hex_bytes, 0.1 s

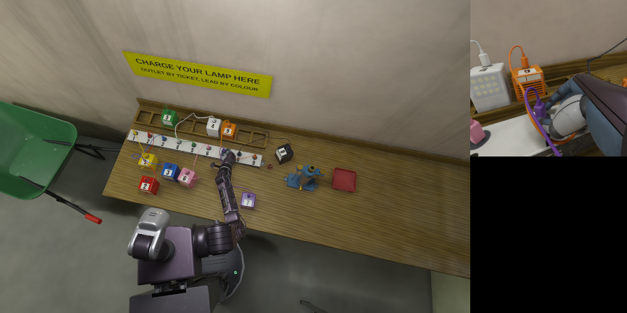R -77 1336 563, -38 63 68, 77 -20 61, 6, tips 15 27 104, 13 55 105, 6 36 57, -8 34 52, -18 33 46. Base. Camera 1387, -1 93 37, 100 1 0

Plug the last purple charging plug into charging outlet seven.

8017FB7F7800800800C228008008007FC8147F98008008008017FA813800800800800800800
